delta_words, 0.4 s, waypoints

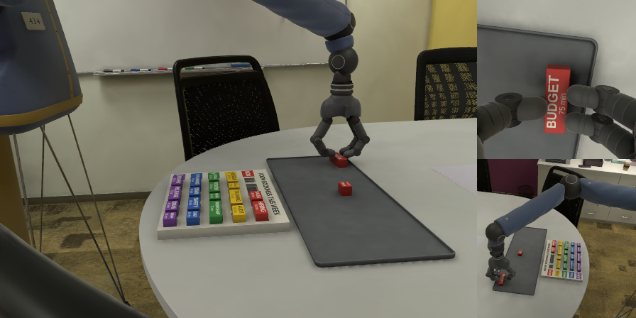R 273 333 1080, 0 100 1, 99 0 13, 17, tips 0 -21 158, 15 19 159, -15 20 159. Base. Camera 359, -1 29 96, 100 3 0

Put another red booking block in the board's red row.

R left 20 up 40 near 18 ccw 16 tipright 1 close 3t500501499i500498499m500498500 B500500500
